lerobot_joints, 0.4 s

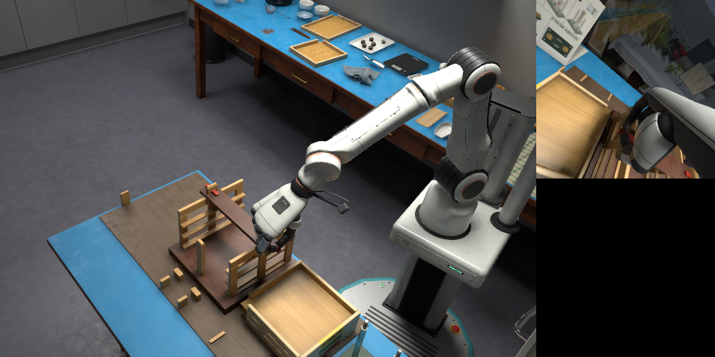R joints 34 9 116 -1 26 -32, 536 -298 214, -13 -11 -98, 95 -29 -10, 0, tips 24 51 155, 27 78 157, 9 61 92, -14 57 83, -29 57 76. Torso joints 580. Base. Camera 1330 203 1255, -63 -43 -65, -61 79 7
{"j1.pos": 33.6, "j2.pos": 9.3, "j3.pos": 116.2, "j4.pos": -0.5, "j5.pos": 25.8, "j6.pos": -31.6, "grip.pos": 0, "thumb_x.pos": 24.4, "thumb_y.pos": 50.7, "thumb_z.pos": 155.1, "index_x.pos": 26.8, "index_y.pos": 77.7, "index_z.pos": 157.4, "middle_x.pos": 9.2, "middle_y.pos": 61.5, "middle_z.pos": 92.2, "ring_x.pos": -13.7, "ring_y.pos": 57.1, "ring_z.pos": 83.4, "little_x.pos": -28.9, "little_y.pos": 56.5, "little_z.pos": 75.7, "t1.pos": 580.1, "forward.pos": 0.0, "left.pos": 0.0, "turn_left.pos": 0.0}

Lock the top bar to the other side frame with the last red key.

{"j1.pos": 34.8, "j2.pos": 10.0, "j3.pos": 115.4, "j4.pos": 1.0, "j5.pos": 25.9, "j6.pos": -34.1, "grip.pos": 0, "thumb_x.pos": 25.3, "thumb_y.pos": 56.3, "thumb_z.pos": 152.8, "index_x.pos": 27.5, "index_y.pos": 72.7, "index_z.pos": 154.9, "middle_x.pos": 9.2, "middle_y.pos": 61.5, "middle_z.pos": 92.2, "ring_x.pos": -13.8, "ring_y.pos": 58.0, "ring_z.pos": 83.2, "little_x.pos": -27.9, "little_y.pos": 56.6, "little_z.pos": 76.6, "t1.pos": 580.1, "forward.pos": 0.0, "left.pos": -0.1, "turn_left.pos": 0.0}
